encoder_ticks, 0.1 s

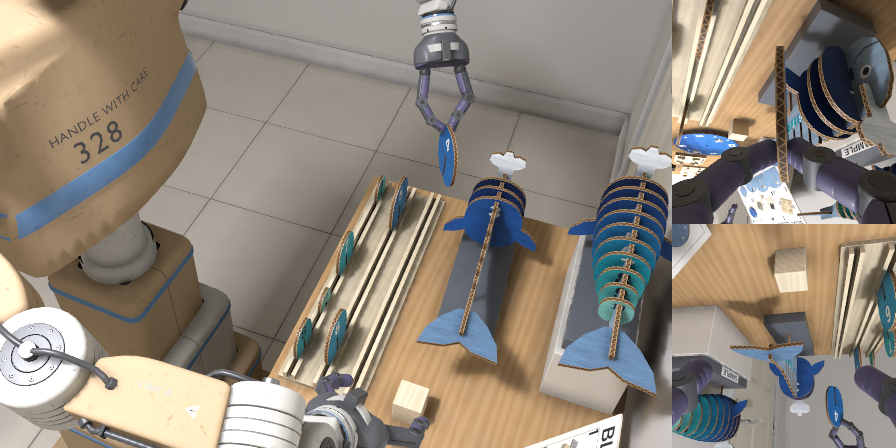R joints 81 25 -75 41 -71 30 -63, 542 -159 209, 11 74 -67, -99 15 1, 89, tips 0 -53 146, 0 53 146. L joints 104 74 -114 96 -42 25 -27, 448 366 224, 36 -57 -74, 84 54 0, 0, tips 0 8 145, 0 -9 146. Torso joints 564. Base. Camera 679 -601 1007, -28 63 -73, 91 41 0
2965,2334,1200,2517,1246,2386,1326,89,0,-53,146,0,53,146,3235,2894,755,3142,1566,2337,1740,0,0,8,145,0,-9,146,564,0,0,2048

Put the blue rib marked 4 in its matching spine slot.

2965,2334,1201,2518,1246,2385,1327,89,0,-54,146,0,53,146,3232,2913,787,3243,1587,2213,1883,0,0,-4,140,0,9,137,564,0,0,2048
